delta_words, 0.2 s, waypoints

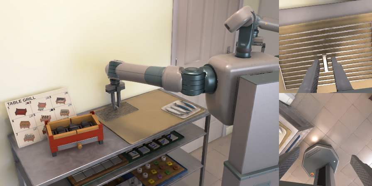R 662 504 1598, 0 100 0, 93 0 -36, 128. L -170 828 1678, 0 100 -1, 78 0 62, 29. Base. Camera 873, 0 40 92, 100 1 0

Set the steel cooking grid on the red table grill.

R right 0 L down 12 away 1 cw 1 B500500500
